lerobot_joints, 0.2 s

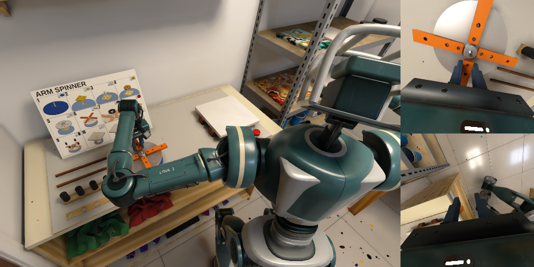R joints 95 61 -77 116 -79 105 125, 390 -257 189, -1 0 -100, -92 -38 1, 34. L joints 110 111 -103 106 -96 97 -151, 258 569 90, 0 1 -100, -56 83 1, 21. Torso joints 343. Base. Camera -327 345 771, 70 -4 -71, -1 -100 5
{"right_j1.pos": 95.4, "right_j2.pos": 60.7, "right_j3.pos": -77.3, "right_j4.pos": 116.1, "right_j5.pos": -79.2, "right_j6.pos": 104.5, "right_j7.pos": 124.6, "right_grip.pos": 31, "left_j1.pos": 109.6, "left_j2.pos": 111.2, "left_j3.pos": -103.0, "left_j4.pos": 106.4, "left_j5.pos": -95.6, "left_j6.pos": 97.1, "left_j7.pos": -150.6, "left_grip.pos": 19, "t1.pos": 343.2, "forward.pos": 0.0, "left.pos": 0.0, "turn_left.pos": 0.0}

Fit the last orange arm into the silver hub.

{"right_j1.pos": 95.5, "right_j2.pos": 60.7, "right_j3.pos": -77.3, "right_j4.pos": 116.1, "right_j5.pos": -79.2, "right_j6.pos": 104.5, "right_j7.pos": 124.6, "right_grip.pos": 31, "left_j1.pos": 109.5, "left_j2.pos": 111.2, "left_j3.pos": -103.2, "left_j4.pos": 106.3, "left_j5.pos": -95.4, "left_j6.pos": 96.9, "left_j7.pos": -151.1, "left_grip.pos": 10, "t1.pos": 343.2, "forward.pos": 0.0, "left.pos": 0.2, "turn_left.pos": 0.0}
